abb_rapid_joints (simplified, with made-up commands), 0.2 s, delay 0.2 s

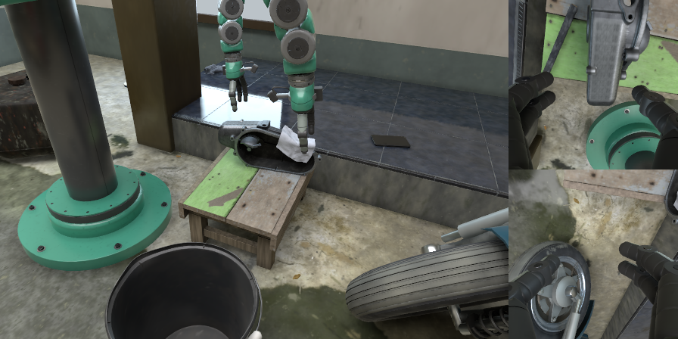R joints -6 29 -5 14 9 9 -86, 750 -35 499, 16 11 -98, -9 99 10, 64, tips 0 -46 146, 12 36 147, -12 36 147. L joints 7 27 14 29 -7 -8 64, 461 298 422, 15 -5 -99, 4 -100 6, 85, tips 0 52 146, 12 -50 147, -12 -50 147. Camera 826 -808 903, -22 80 -55, 96 28 3
T_ROB_R: MoveAbsJ [-6.0,28.9,-4.9,13.7,8.9,9.4,-86.4], v10, fine, tool0;
T_ROB_R: g_MoveTo 64.2;
T_ROB_R: Set_thumb [0.0,-45.7,145.8];
T_ROB_R: Set_index [11.5,35.6,146.8];
T_ROB_R: Set_middle [-11.5,35.6,146.8];
T_ROB_L: MoveAbsJ [6.7,27.0,14.2,29.4,-7.0,-8.3,64.2], v10, fine, tool0;
T_ROB_L: g_MoveTo 85.3;
T_ROB_L: Set_thumb [0.0,52.0,146.3];
T_ROB_L: Set_index [11.5,-50.4,146.9];
T_ROB_L: Set_middle [-11.5,-50.4,146.9];

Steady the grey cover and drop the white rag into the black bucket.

T_ROB_R: MoveAbsJ [-10.3,29.2,-7.3,15.1,12.5,5.4,-79.7], v300, fine, tool0;
T_ROB_R: g_MoveTo 50.4;
T_ROB_R: Set_thumb [0.0,-33.5,144.8];
T_ROB_R: Set_index [11.5,27.3,145.9];
T_ROB_R: Set_middle [-11.5,27.3,145.9];
T_ROB_L: MoveAbsJ [0.7,30.0,17.4,29.0,-15.8,-11.2,70.0], v150, fine, tool0;
T_ROB_L: g_MoveTo 92.0;
T_ROB_L: Set_thumb [0.0,55.0,145.3];
T_ROB_L: Set_index [11.5,-54.4,146.9];
T_ROB_L: Set_middle [-11.5,-54.4,146.9];
